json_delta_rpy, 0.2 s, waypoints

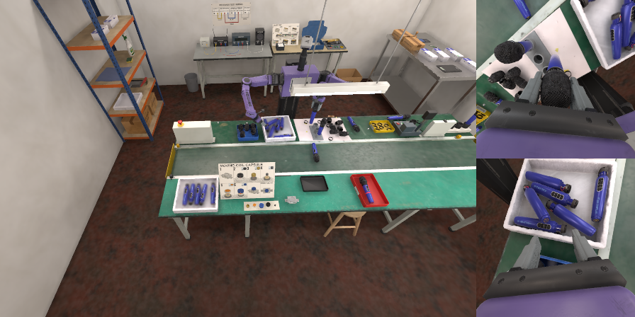R 414 -397 143, -22 59 -78, 94 35 0, 62. L 430 74 289, 0 -1 -100, -74 -67 1, 51. Base. Camera 1939 -712 1481, -63 3 -77, 7 100 -2

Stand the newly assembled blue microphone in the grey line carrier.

{"right": {"position": {"x": 21.1, "y": -89.5, "z": -6.5}, "rotation": {"roll": -16.7, "pitch": -5.6, "yaw": 14.4}}, "left": {"position": {"x": 14.5, "y": 46.6, "z": -9.5}, "rotation": {"roll": 0.5, "pitch": -0.3, "yaw": 26.0}, "grip": 0.45}}
